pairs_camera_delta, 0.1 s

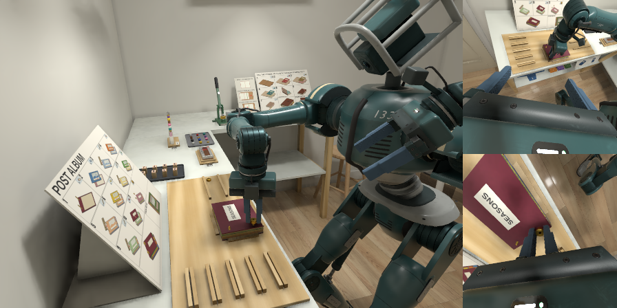R 57 163 721, 5 93 36, 99 1 -15, 16. L 248 6 515, -69 56 46, 27 -40 88, 110. Base. Camera 1269, -4 -93 -36

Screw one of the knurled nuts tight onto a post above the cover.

R: position x=+0 y=+4 z=+2 rotation rx=+0.3 ry=+6.5 rz=+2.5 grip=-16 | L: position x=+0 y=+0 z=+0 | base forward=+0 left=+0 turn_left=+0.0
